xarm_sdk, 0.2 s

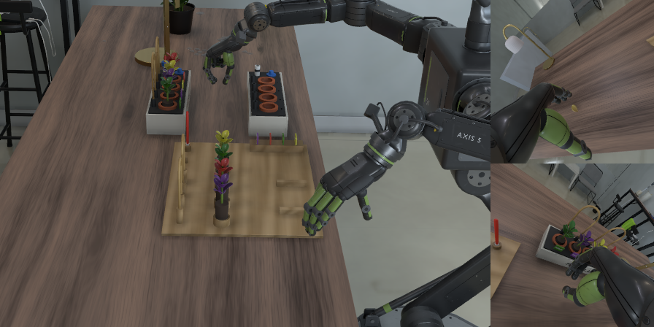R 597 -464 153, -1 0 -100, 96 -27 -1, 18, tips 15 30 125, 23 63 125, 6 64 125, -10 40 66, -22 39 60. L 368 421 257, 0 0 -100, -96 -26 0, 96, tips 15 12 123, 21 -106 124, 4 -106 125, -13 -107 122, -28 -104 102. Base. Camera 576 1563 1008, -3 -87 -49, -100 1 3
right.set_servo_cartesian([597.4, -464.3, 153.3, -179.4, 0.2, 74.1])
right.set_gripper_position(160)
right.move_thumb(14.9, 30.2, 124.6)
right.move_index(23.3, 63.0, 125.1)
right.move_middle(6.5, 63.5, 125.3)
right.move_ring(-9.7, 40.1, 66.1)
right.move_little(-21.6, 38.8, 59.9)
left.set_servo_cartesian([367.9, 421.2, 257.5, -179.8, -0.1, -74.7])
left.set_gripper_position(850)
left.move_thumb(15.1, 12.0, 123.1)
left.move_index(21.1, -105.7, 124.2)
left.move_middle(4.0, -106.2, 125.3)
left.move_ring(-12.5, -106.9, 121.5)
left.move_little(-28.1, -104.4, 102.2)
base.move(0.0, 0.0, 0.0)

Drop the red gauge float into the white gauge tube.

right.set_servo_cartesian([618.4, -417.2, 155.3, -179.5, -0.3, 78.1])
right.move_thumb(14.9, 30.4, 124.6)
right.move_middle(6.5, 63.7, 125.3)
right.move_ring(-9.8, 40.2, 66.2)
right.move_little(-21.4, 38.8, 60.2)
left.set_servo_cartesian([368.1, 421.2, 258.0, -179.8, -0.1, -74.7])
base.move(-0.1, -0.1, 0.0)
